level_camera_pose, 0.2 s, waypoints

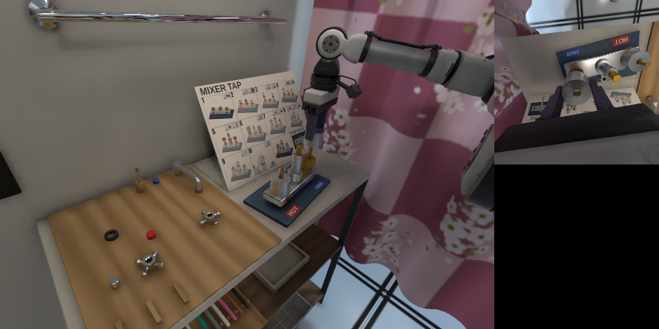R 200 282 634, 1 100 -1, -64 0 -77, 48. Base. Camera 451, 3 53 85, 100 -5 0
R550570408501600499436500423048 B500500500

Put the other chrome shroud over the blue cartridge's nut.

R550571408501600499436500423039
